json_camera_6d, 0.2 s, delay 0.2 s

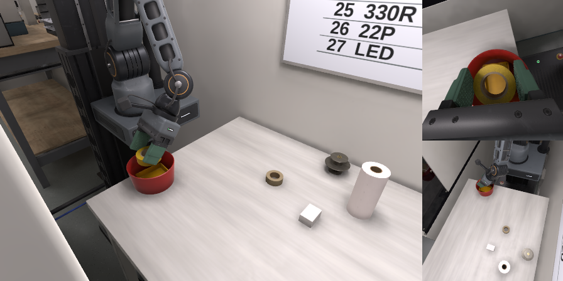R -167 30 650, -48 87 11, -63 -42 65, 61. Camera 483, -3 -83 -56
{"arm": {"position": [-0.167, 0.030, 0.650], "rotation": [-0.611, -0.242, -0.754, -0.632, -0.424, 0.648], "gripper": 0.061}}

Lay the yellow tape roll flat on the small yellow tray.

{"arm": {"position": [-0.167, 0.039, 0.656], "rotation": [-0.611, -0.241, -0.754, -0.633, -0.424, 0.648], "gripper": 0.056}}
